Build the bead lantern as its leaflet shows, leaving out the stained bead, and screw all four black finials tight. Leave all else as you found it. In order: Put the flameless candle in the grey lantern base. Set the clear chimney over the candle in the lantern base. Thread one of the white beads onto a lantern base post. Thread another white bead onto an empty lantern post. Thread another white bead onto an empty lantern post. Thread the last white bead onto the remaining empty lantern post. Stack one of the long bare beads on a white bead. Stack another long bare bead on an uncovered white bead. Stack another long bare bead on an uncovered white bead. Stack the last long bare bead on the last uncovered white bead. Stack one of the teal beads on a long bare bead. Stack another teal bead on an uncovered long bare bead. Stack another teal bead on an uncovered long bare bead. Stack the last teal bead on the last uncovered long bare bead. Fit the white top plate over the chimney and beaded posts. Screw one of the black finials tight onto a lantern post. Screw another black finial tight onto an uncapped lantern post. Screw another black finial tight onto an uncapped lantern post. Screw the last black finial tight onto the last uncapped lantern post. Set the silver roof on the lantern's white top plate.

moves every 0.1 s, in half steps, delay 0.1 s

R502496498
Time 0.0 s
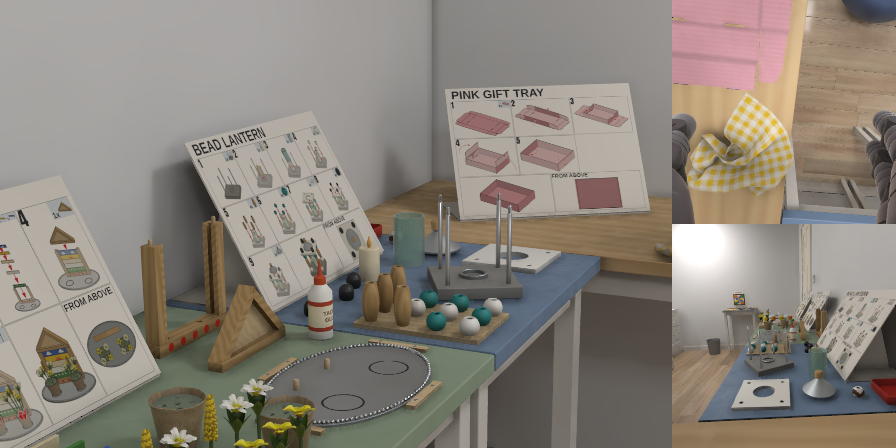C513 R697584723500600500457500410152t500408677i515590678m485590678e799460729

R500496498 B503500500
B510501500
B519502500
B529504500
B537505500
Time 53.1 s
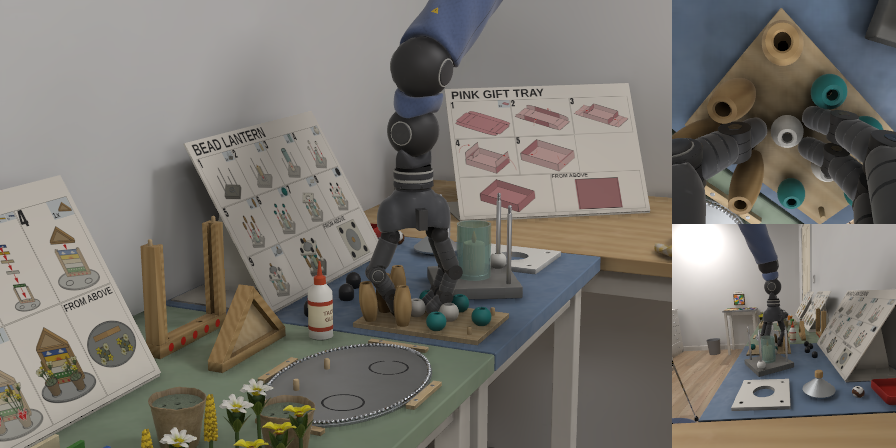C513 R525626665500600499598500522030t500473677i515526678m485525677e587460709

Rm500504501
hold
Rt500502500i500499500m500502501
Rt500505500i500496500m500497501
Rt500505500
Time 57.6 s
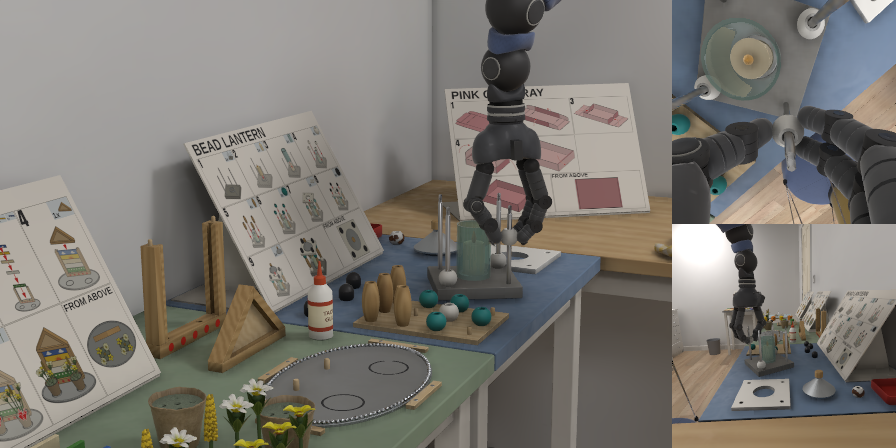C513 R564607694502600499597498524019t500479676i515521678m485521678e640448728

R502554498t500510496i500492497m500492498e476544520
R502540498t500511496i500491497e484536516
R502528498t500507497i500494498m500495498e488528512
R504514496e496518510
Re500510506
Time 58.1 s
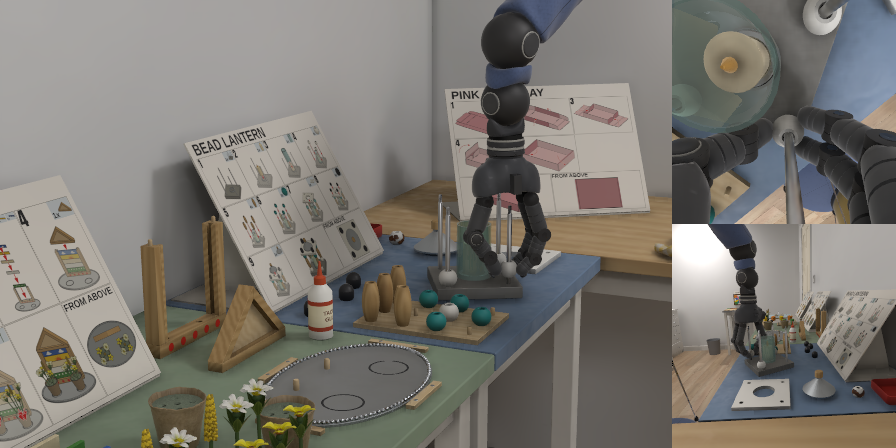C513 R565620694502600499597498524019t500479676i515521678m485521678e634458732

Rt500507498
Rm500495499
R500496498498500500500t500506498i500495498m500496499
Rt500502499i500498499m500498499
Rt500499500i500501500m500501500
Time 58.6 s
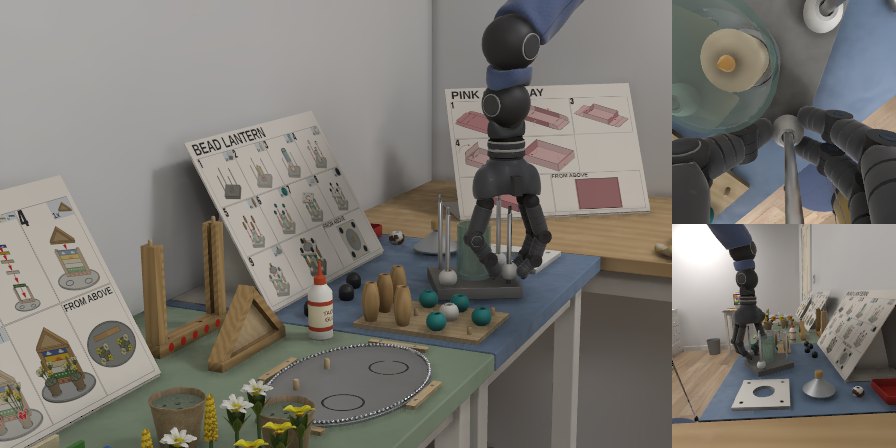C513 R565620694502600498597499524020t500479676i515521677m485521678e634458732

Rt500498500i500502500m500502500
Rt500497500i500503500m500503500
Ri500503500m500503500
hold
Rt500498500i500501500m500501500
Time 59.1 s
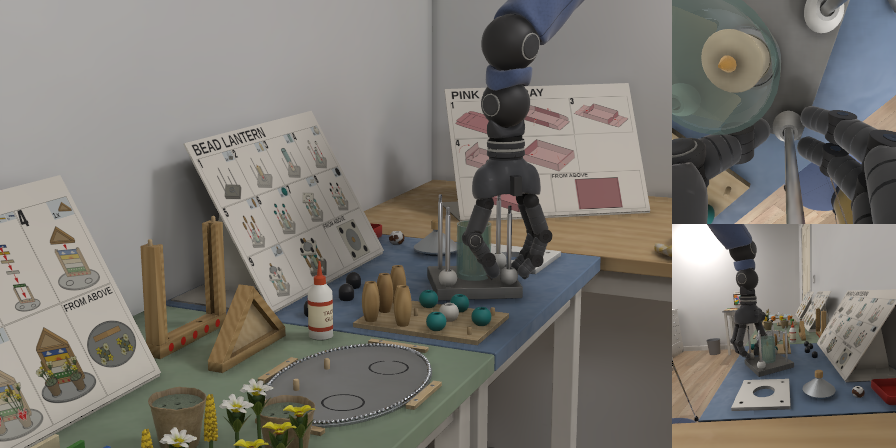C513 R565620694502600498597499524027t500475676i515525678m485525678e634458732

R502494498t500498500
R502474498t500498500m500501500
R502448498502500502500i500501500
R502418498
R502400498
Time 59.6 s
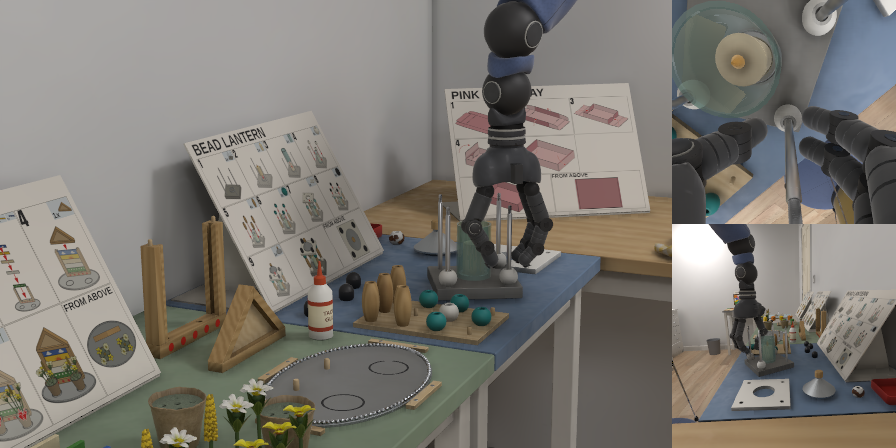C513 R565610694501600499597500524030t500473677i515526678m485526678e640452729

R502390498502500500500e546432465
R502394496504502500500e541434463
R494416488502508500500e524452470
R480442474500514500500
R461482453500526498500
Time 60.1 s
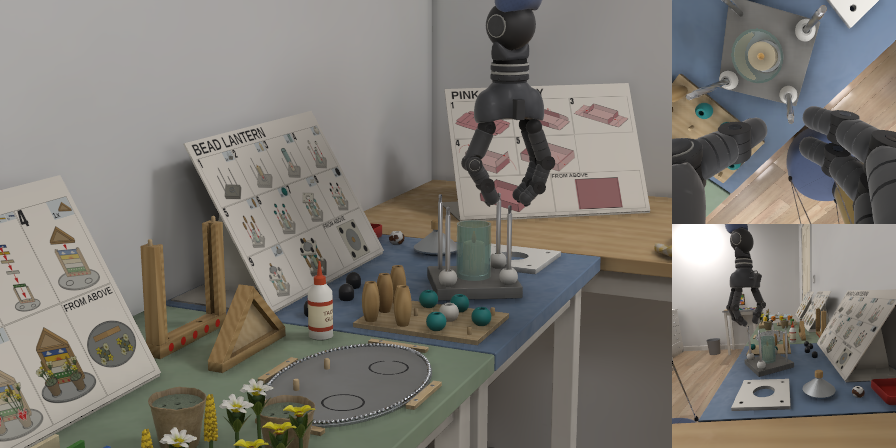C513 R563587691499600500598501518030t500473677i515526678m485526678e648437721

R447514433500538498500
R445534427500542500500e412552517
R451538433500538502500e422562523
R457542439498536502500
R457546439498536502500
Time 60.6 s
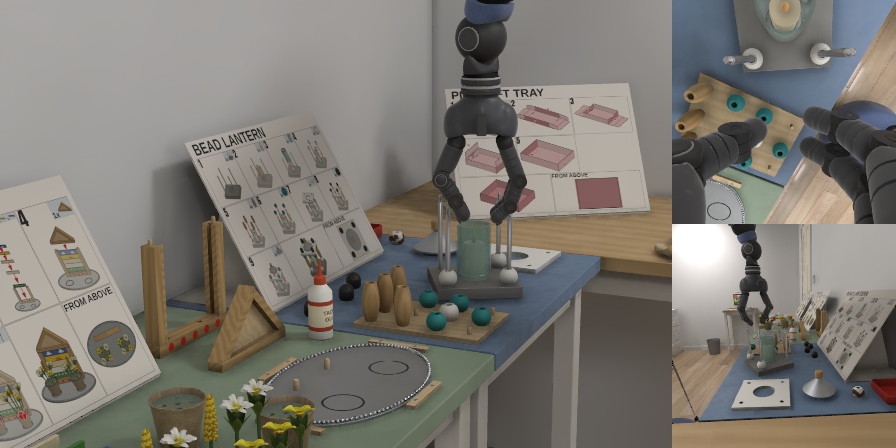C513 R550594676500600501599500487030t500473677i515526678m485526678e630443721

R455552437500536502500
R455560439500534502500
R459562445498532502500
R469558458498524502500
R482546474498514502500
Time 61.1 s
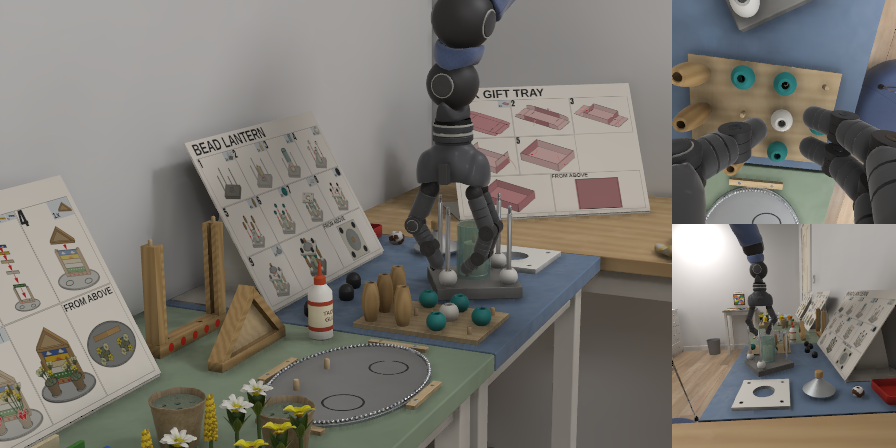C513 R539610661501600501590499457030t500473677i515526678m485526678e603450714

R494524486500506502500
R500504494500502502500
R502496498
hold
hold
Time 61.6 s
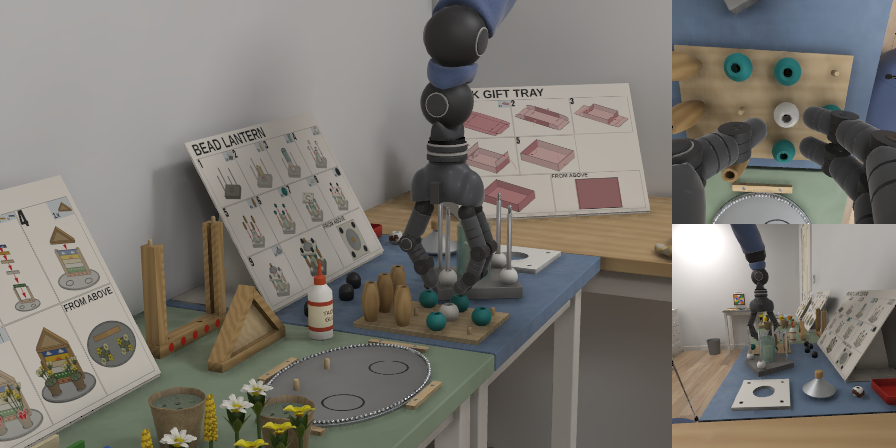C513 R537614659500600500588500453030t500473677i515526678m485526678e596454712

R500500498
R502514498
R504528498
R504536498
R504536498
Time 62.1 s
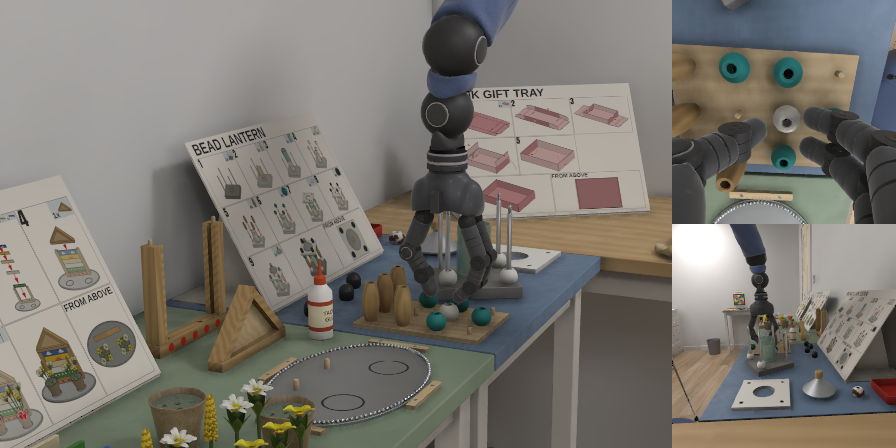C513 R537619659500600500589500454030t500473677i515526678m485526678e594456712

R502530498
R502522498
R502510498
hold
hold
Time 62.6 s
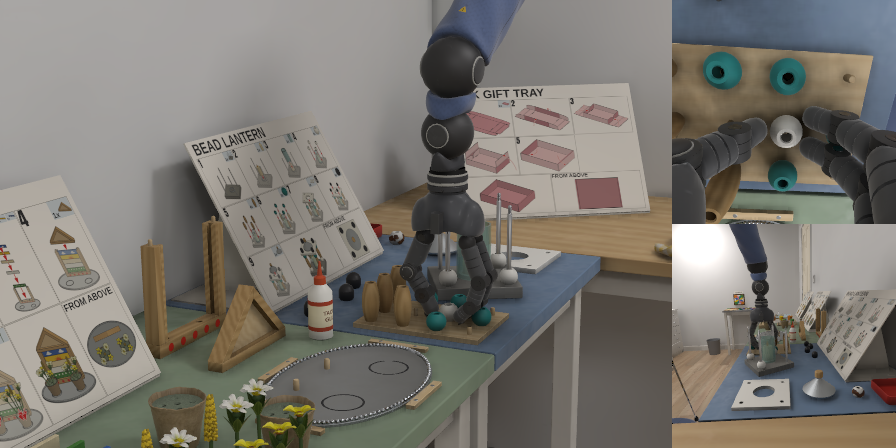C513 R537626659500600500589500453030t500473677i515526678m485526678e590460712

Rt500504500i500497500m500497500
Rt500505500i500496500m500496500
Rm500496500
Rt500505500i500496500m500496500
R502498498t500499500i500496500m500496500
Rt500499500i500496500m500501500
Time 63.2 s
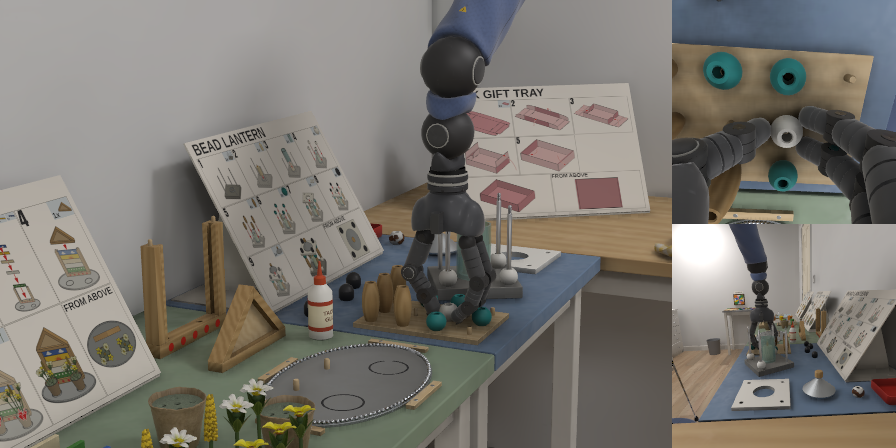C513 R537626659500600500589500454022t500477677i515522678m485522678e590460712

Rt500503499i500499500m500499500
Rt500509497i500498499m500496499
Rt500512496i500497498m500494498
Rt500509497m500495498
R502494498i500495498m500494498
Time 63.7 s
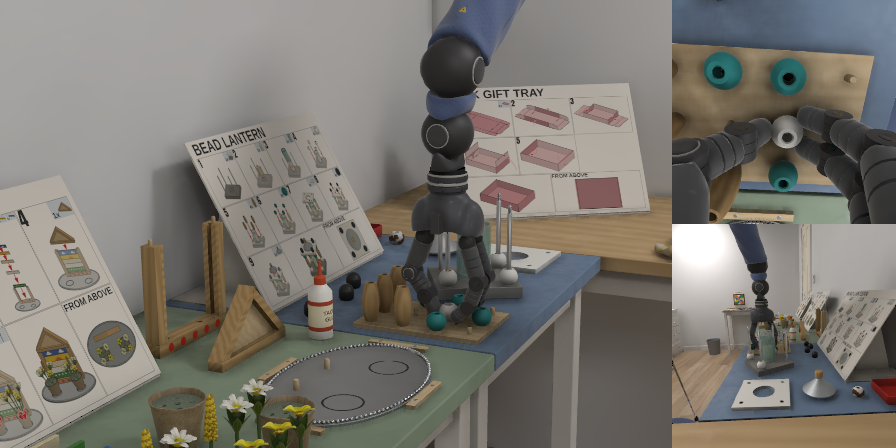C513 R537626659500600500589500453020t500479676i515521677m485521678e590460712

R502478498
R502458498t500509497
R502440500
R502426506500496500500m500493498
R502416522500490500500t500509497i500494499
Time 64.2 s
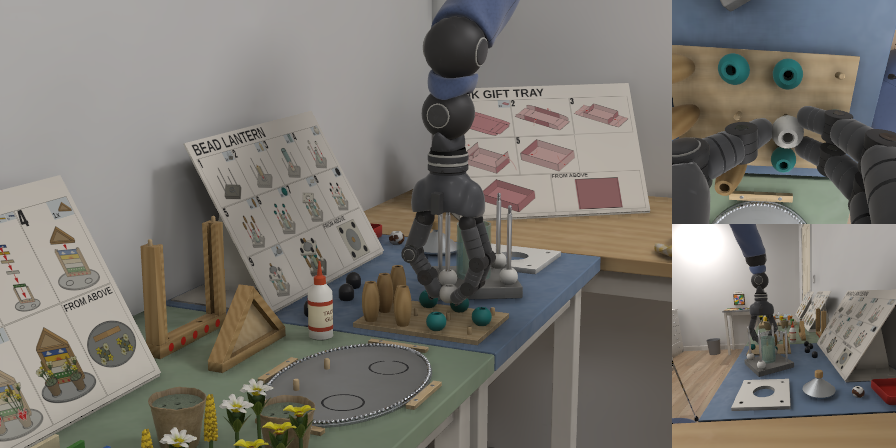C513 R537616659500600500589500454020t500479676i515521677m485521678e595456713

R503410536500484500500t500510496i500493498m500492497
R503414554500478498500t500511496i500492498m500491497
R503422566500472498500
R505434576500468500500
R503442584502464500500
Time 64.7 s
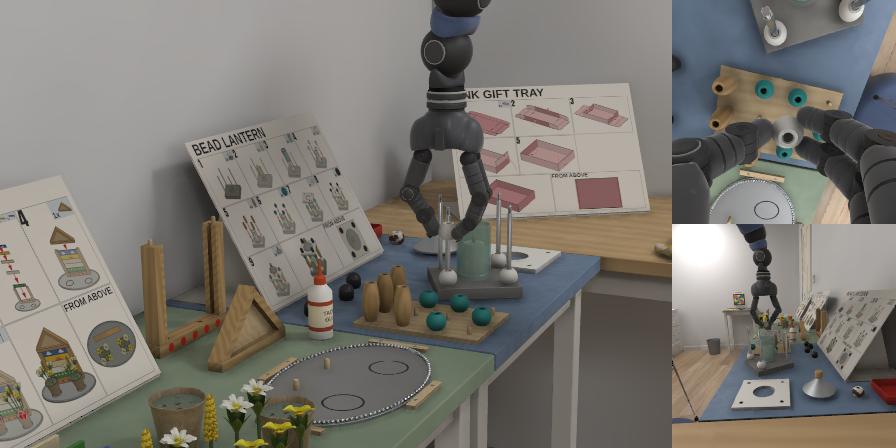C513 R537594675499600499597500475019t500479676i515520678m485521678e618445718

R505452590502462498500
R503458594502460498500
R505466596502460500500
R505470598502460500500
R505476598502460500500
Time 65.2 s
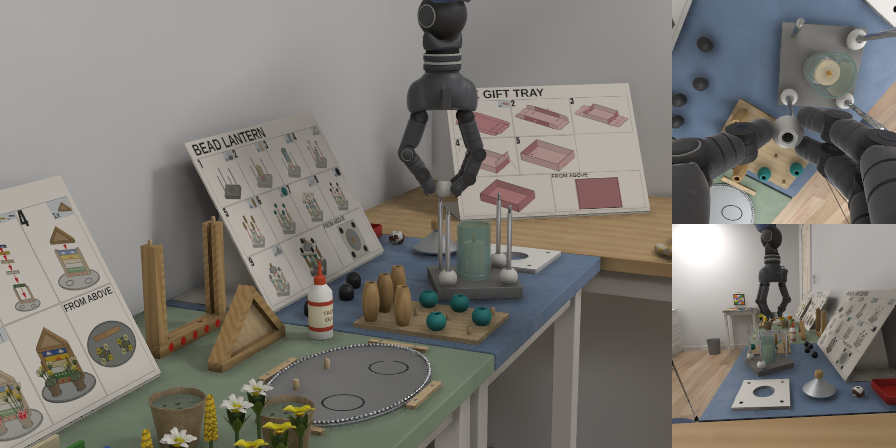C513 R538584697500600499600500507019t500479676i515520678m485521678e631442721

R505480596502460500500
R505488578502466500500
R505494558502476500500
R502496530502486500500
R502496508
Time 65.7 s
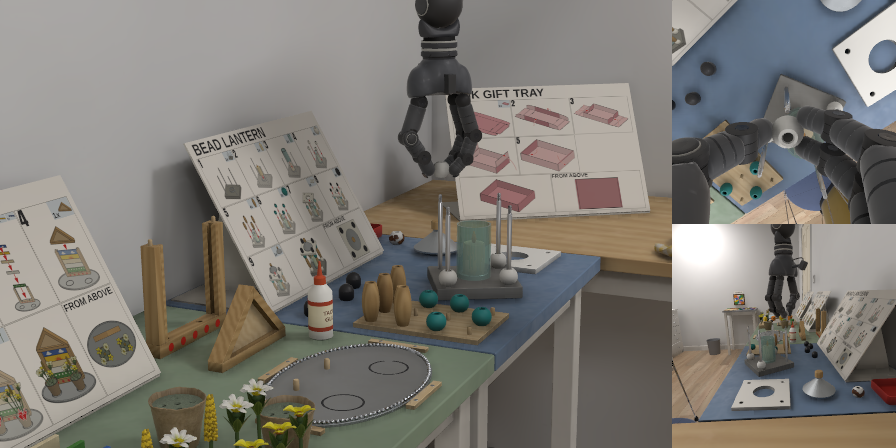C513 R539581718500600499593500536019t500479676i515520678m485521678e637440721

hold
R502496498
R502498498502502500500
R500514496506502500500
R500530494508500498500
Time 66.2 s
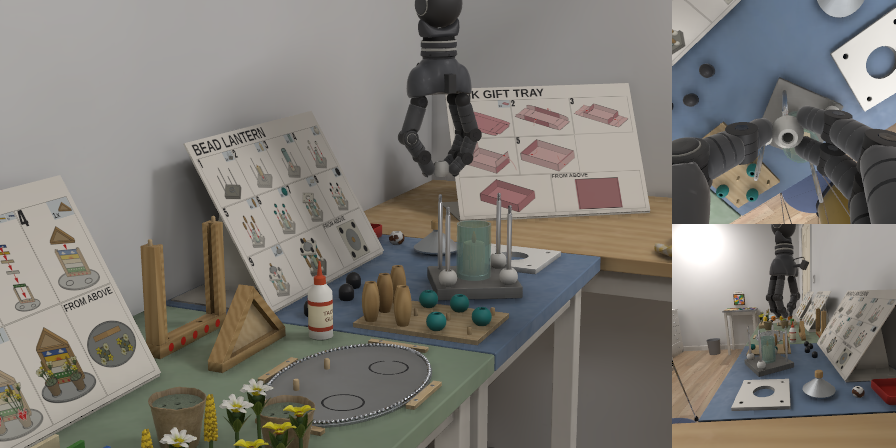C513 R539582719500600500593500536019t500479676i515520678m485521678e636440721

R500532494
R500528494
R504524496
R504524498
R502526498
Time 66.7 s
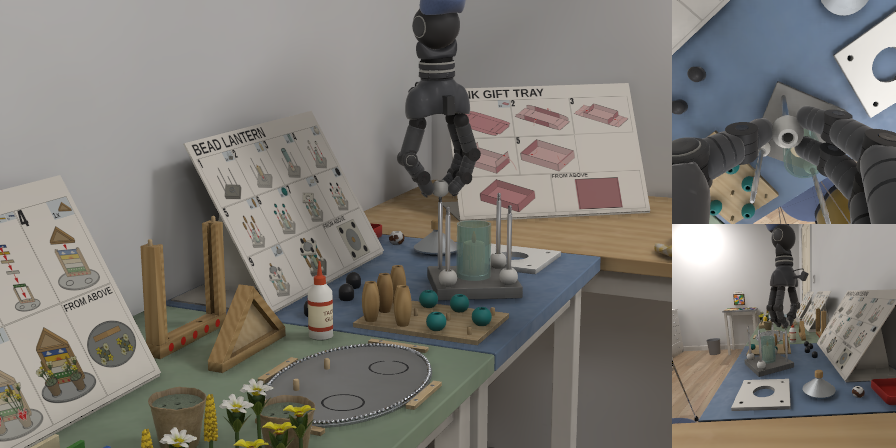C513 R539591718502600503593497536019t500479676i515520678m485521678e631443722

R502534498
R502548498
R502560498
R502566498
R504566498
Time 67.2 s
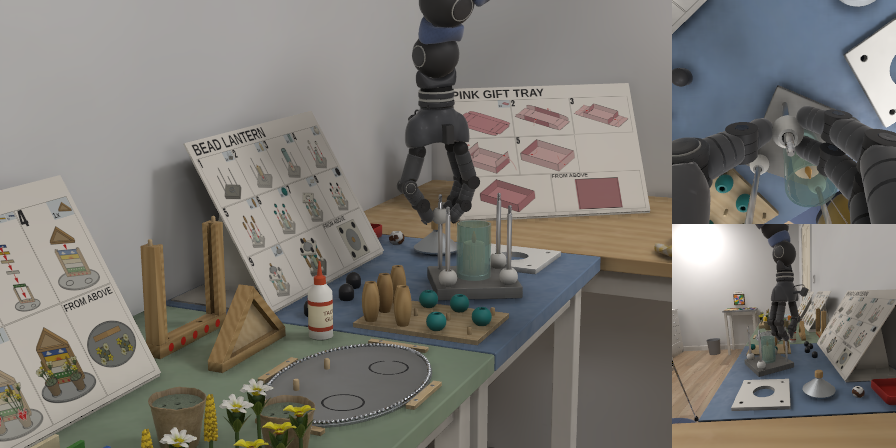C513 R539604718502600503593497537019t500479676i515520678m485521678e626449724

R504560498
R502550498
R502536496
R502526498
R502512498
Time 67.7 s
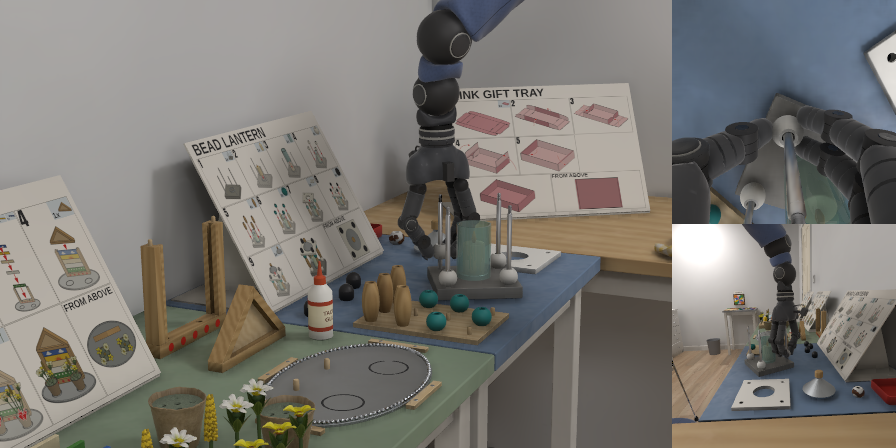C513 R539618718502600503593497537019t500479676i515520678m485521678e620458727

hold
hold
hold
Rt500508498i500494498m500493498
Rt500503499i500498499m500498499
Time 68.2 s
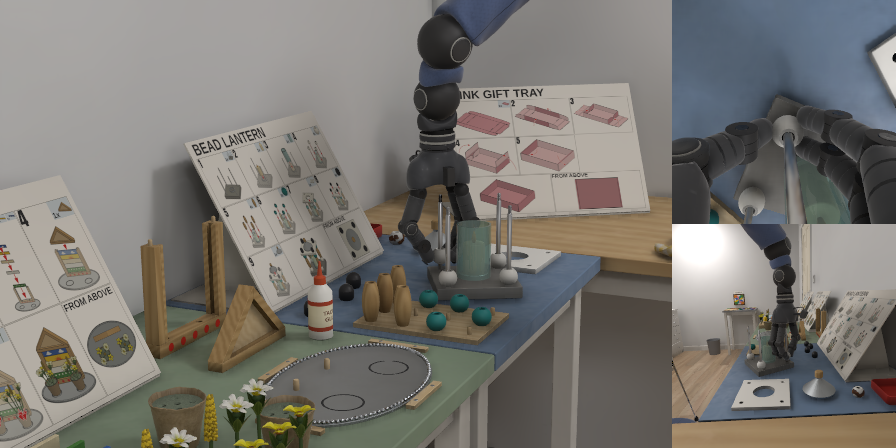C513 R539619718501600503593498537019t500479676i515520678m485521678e620459728

Rt500499500i500501500m500501500
Rt500498500i500502500m500502500
Rt500497500i500503500m500503500
Rt500496500i500504500m500504500
hold
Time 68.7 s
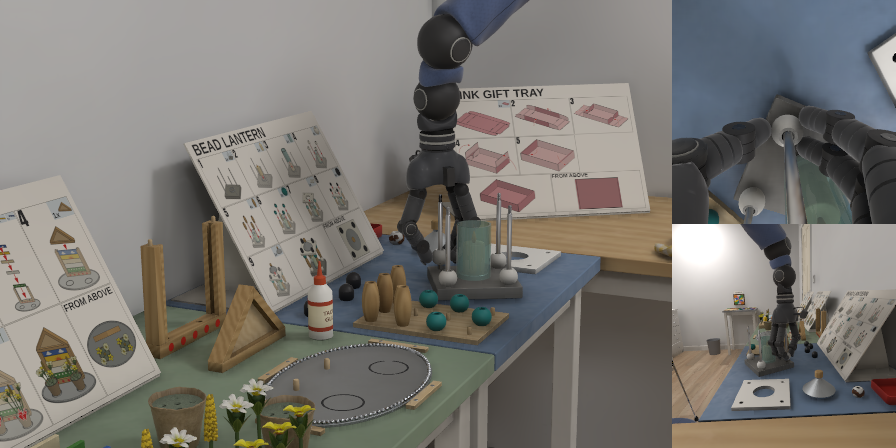C513 R539619718501600503593498537025t500476677i515523678m485524678e620459728

Rt500497500m500502500
R502492498
R502468498i500501500
R502440498498500502500t500499500
R502410498
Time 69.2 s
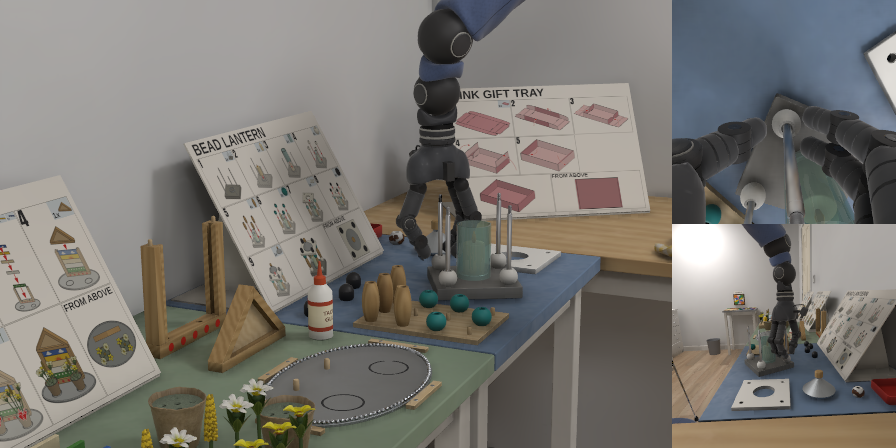C513 R539615718501600503593498537031t500473677i515526678m485526678e621458727

R504394498498500500500
R502388496496500500500e536446477
R500394494e532450478
R492414472e512460476
R483442442
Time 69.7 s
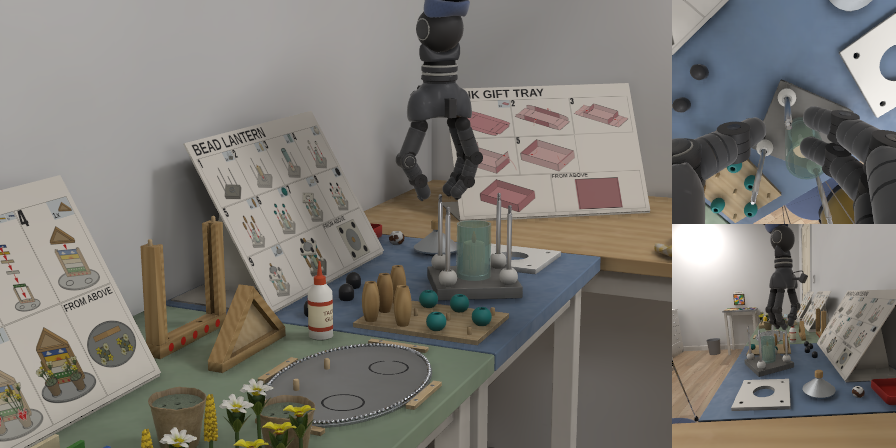C513 R539589717499600500593501536032t500472677i515526678m485526678e633444723

R475474414
R471498400
R468516394
R468522392498498500500
R470526394
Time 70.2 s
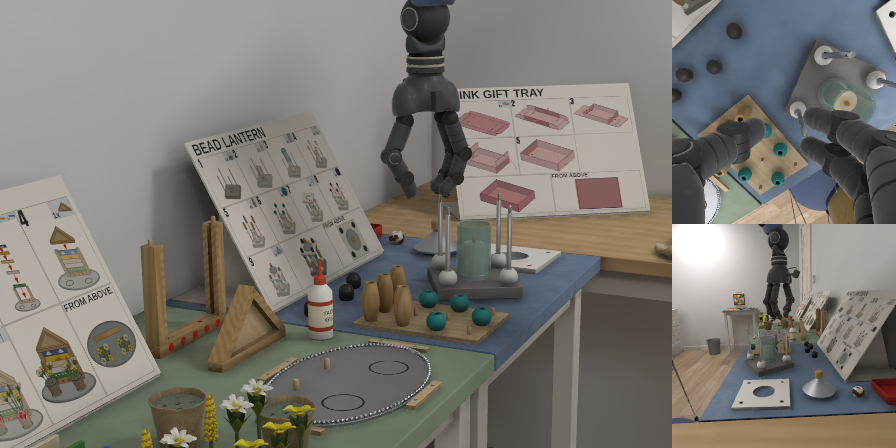C513 R531587694501600501593499537032t500472677i515526678m485526678e623439716

R470530394
R473536396
R473542400e424544493
R471546402e424552495
R475550408498500502500e422546483
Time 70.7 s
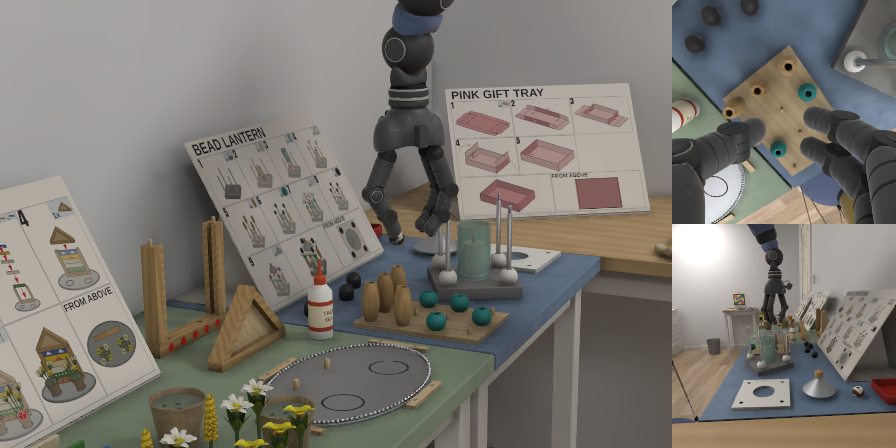C513 R522598664501600501593499537032t500472677i515526678m485526678e598445707

R481548426e436556495
R487540450e456558509
R496524476e478540510
R500506492
hold
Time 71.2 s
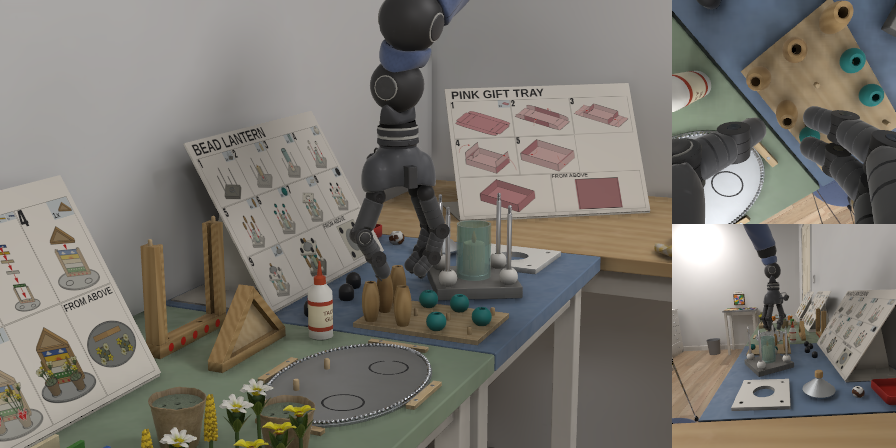C513 R519607653500600500593500537032t500472677i515526678m485526678e588454706

R502496498
R502500498
R502516498
R504532498
R504542500
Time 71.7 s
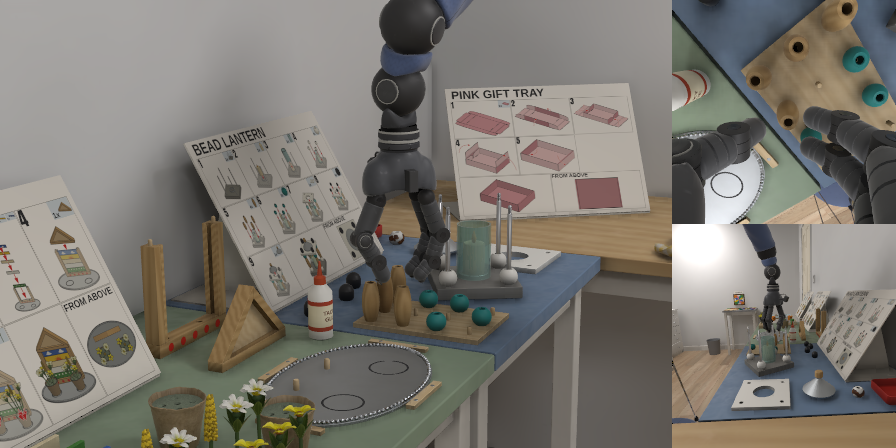C513 R519610653500600500593500537032t500472677i515526678m485526678e587454706

R504542500
R504534498
R502524498
R502512498
hold
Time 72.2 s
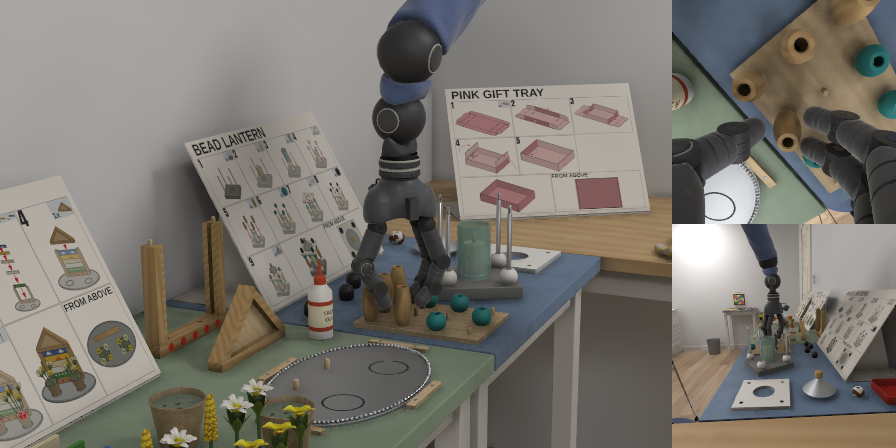C513 R519620653500600500593500537032t500472677i515526678m485526678e582460706

hold
hold
Rt500505500i500495500m500495500
hold
Rt500505500
Rt500505500i500495500m500495500
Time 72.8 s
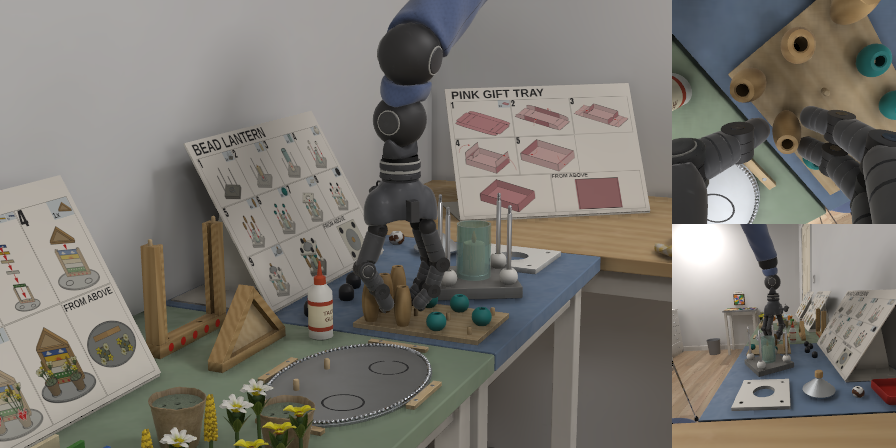C513 R519620653500600500593500537024t500476677i515523678m485523678e582460706

Rt500505500i500495500m500495500
Rt500505500m500495500
Rt500500499i500499500m500499500
Rt500505498i500497499m500497499
Rt500509496i500494497m500494497
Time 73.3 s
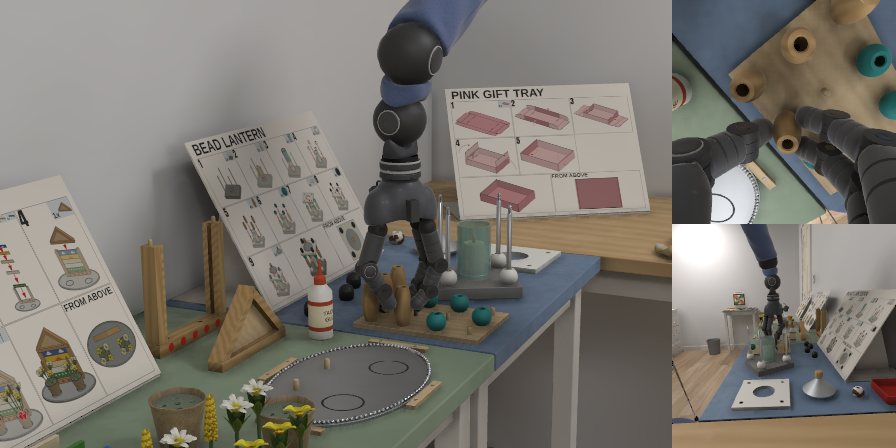C513 R519620653500600500593500537018t500479677i515519678m485519678e582460706

Rt500513496i500491497m500491497
R502486498t500511496
R502466498t500511496
R510452506m500491497
R524446518
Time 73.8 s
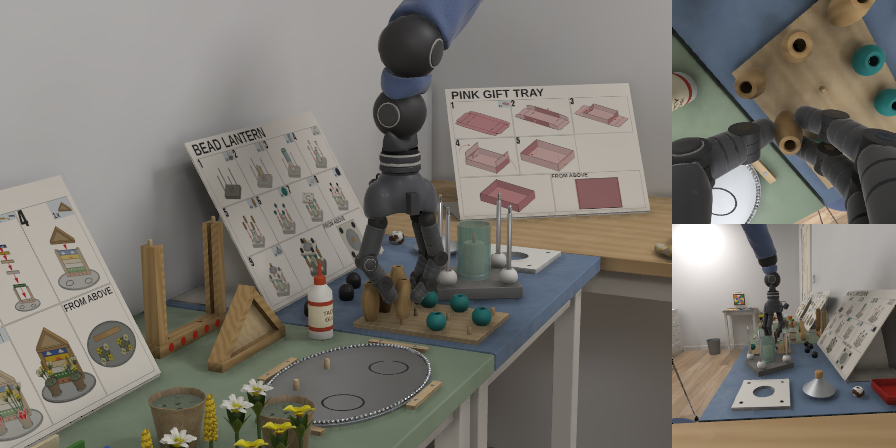C513 R519616653500600500593500537014t500482676i515518678m485519678e584459706

R542444533
R559440547e589488553
R569438557
R571438561
R569442559
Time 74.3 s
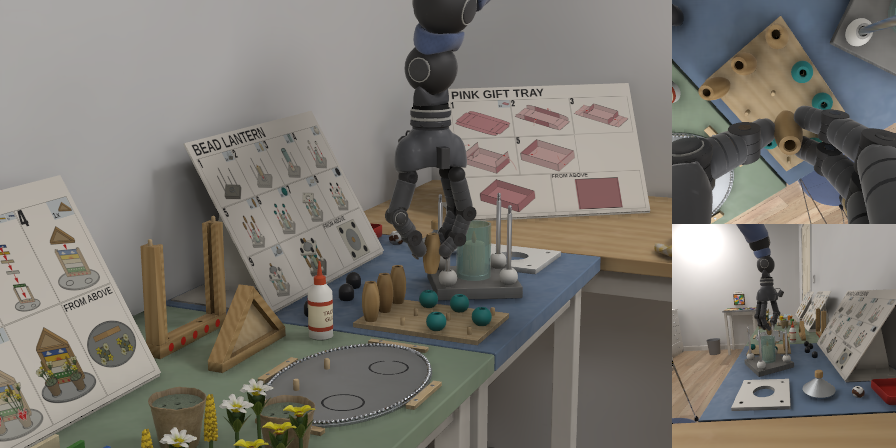C513 R534599667499600499593501537014t500482676i515518678m485519678e610453720

R565446553
R559450549
R557454545
R553458545e583532541
R553460543e581540541
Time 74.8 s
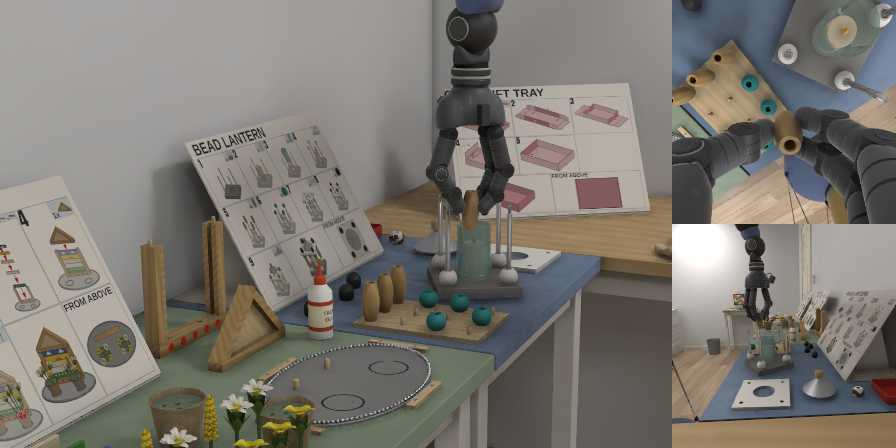C513 R548588679499600499593501537014t500482676i515518678m485519678e632454728

R549464541e570530529
R547462539e566514517
R547464537e564492505
R545466535e562484499
R538472531e552472489
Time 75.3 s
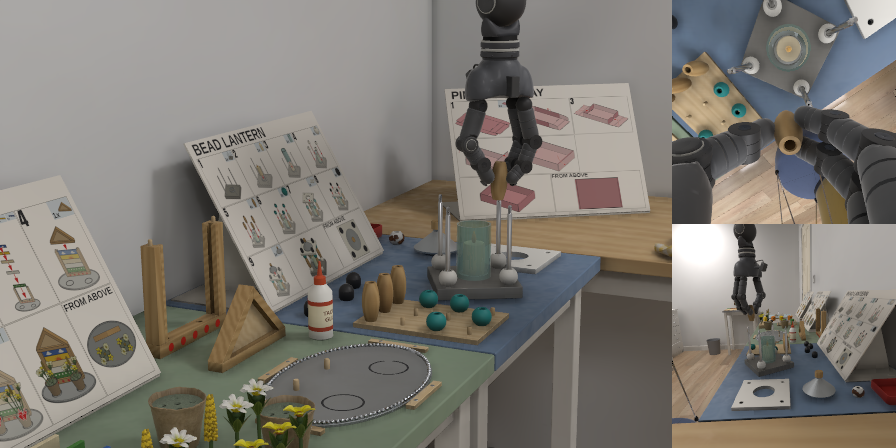C513 R562578691499600499593501537014t500482676i515518678m485519678e657459735

R524484520e530478490
Re508488494
hold
hold
R502514498502498494500
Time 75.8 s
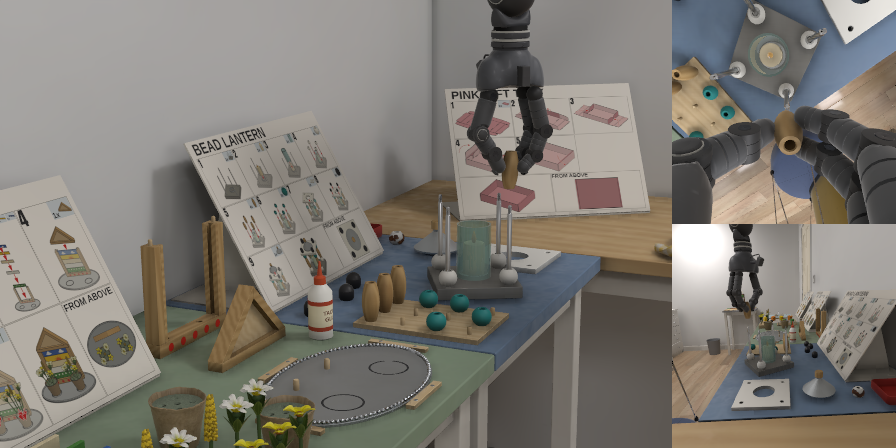C513 R565577694500600500593500537014t500482676i515518678m485519678e660455734

R500528498504498490500
R498532498
R500528498
R504524498
R504526498
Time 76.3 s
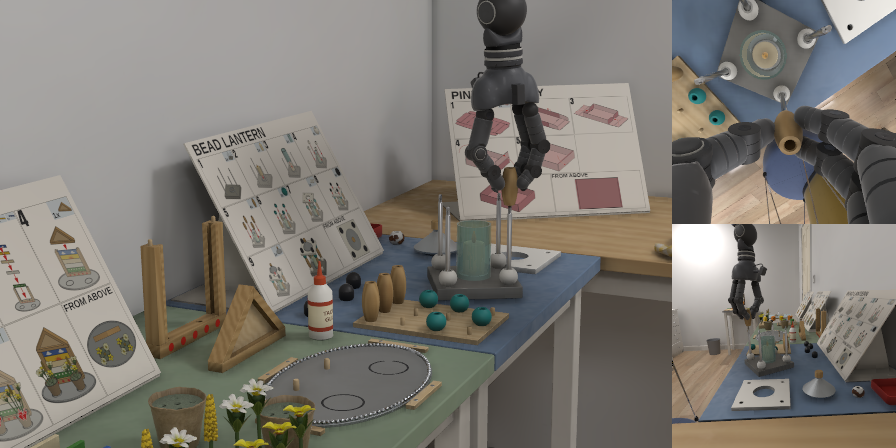C513 R564584694505600501592495538014t500482676i515518678m485519678e653456733

R502536498
R500548498
R500560498
R502566498
R502564498
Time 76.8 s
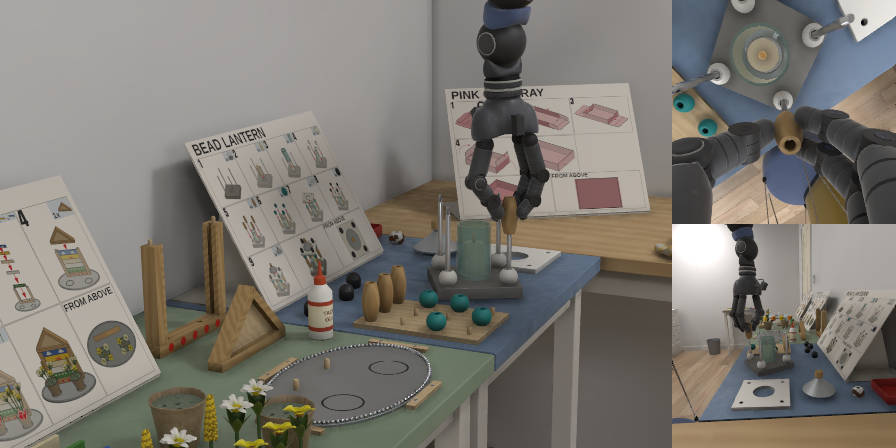C513 R564599694505600501592495538014t500482676i515518678m485519678e647464737

R502558498
R502544498
R502530498
R502514496
hold
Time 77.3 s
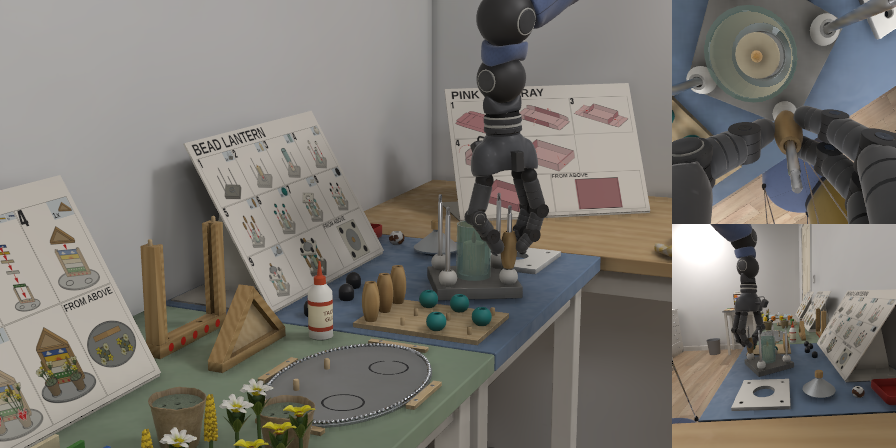C513 R564610694505600502592495538014t500482676i515518678m485519678e643471739

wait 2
Rt500505498i500496498m500495498
Rt500499500i500499500m500499500
Rt500498500i500502500m500502500
Rt500497500i500503500m500503500
Rt500497500i500504500m500504500
Rt500493500i500507500m500507500
hold
